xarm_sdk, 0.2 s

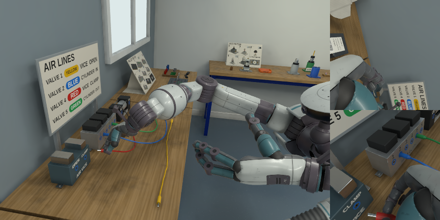R 992 -150 83, 53 36 -76, 18 -93 -31, 0, tips 25 43 133, 28 70 135, 9 56 78. L 640 219 393, 34 -93 16, -87 -24 43, 119, tips 21 14 152, 30 -130 154, 6 -130 154. Base. Camera 829 668 657, -9 -91 -41, -100 8 5
right.set_servo_cartesian([992.5, -149.8, 82.8, -157.7, -34.4, -2.0])
right.set_gripper_position(0)
right.move_thumb(24.5, 42.8, 133.1)
right.move_index(28.4, 69.6, 134.8)
right.move_middle(8.9, 56.3, 77.9)
left.set_servo_cartesian([640.0, 218.7, 392.8, 69.6, -62.8, 38.3])
left.set_gripper_position(850)
left.move_thumb(21.4, 13.5, 151.9)
left.move_index(29.9, -129.6, 153.6)
left.move_middle(5.8, -130.1, 154.5)
base.move(0.0, 0.0, 0.0)

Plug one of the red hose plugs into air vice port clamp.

right.set_servo_cartesian([998.0, -140.5, 79.5, -155.2, -31.2, -12.3])
right.move_thumb(26.6, 62.0, 122.7)
right.move_index(31.1, 52.0, 124.2)
right.move_middle(8.9, 56.5, 77.9)
left.set_servo_cartesian([640.0, 219.0, 392.7, 69.6, -62.8, 38.3])
